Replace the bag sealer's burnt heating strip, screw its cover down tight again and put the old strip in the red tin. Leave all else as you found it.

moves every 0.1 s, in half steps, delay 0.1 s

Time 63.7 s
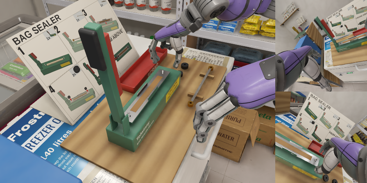C541 R515605404498600496414500552050t515514624i524579625m506580625r490540566e603574435 L536570309500600500599500487096t515512623i521394624m504394625r487393622e562564243

R447504421507496497500e430486436
R451502426504498498500
R462502443
R472500460
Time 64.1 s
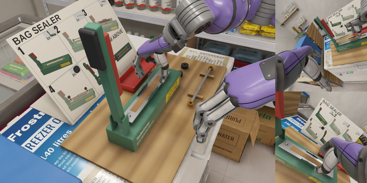C541 R504606387500600500413500550050t515514624i524579625m506580625r490540566e587572422 L536570309500600500599500487096t515512623i521394624m504394625r487393622e562564243

R486500480
hold
R500502500500500500500
hold
R500500500
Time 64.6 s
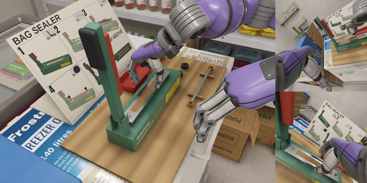C541 R502606383500600500413500550050t515514624i524579625m506580625r490540566e583572417 L536570309500600500599500487096t515512623i521394624m504394625r487393622e562564243

hold
hold
R500518500t500502500i500499500m500499500
R500536500t500507500i500497500m500497500r500500499
R500538500t500502500i500499500m500499500r500499500
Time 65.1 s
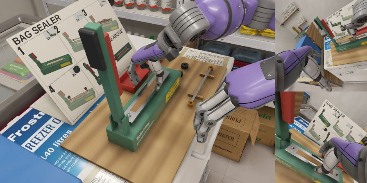C541 R502608383500600500413500550050t515514624i524579625m506580625r490540566e583572417 L536570309500600500599500487096t515512623i521394624m504394625r487393622e562564243

R500530500t500507500i500496500m500497500r500500499
R500518500t500498500i500499500m500499500r500500501
hold
Ri500501500m500501500
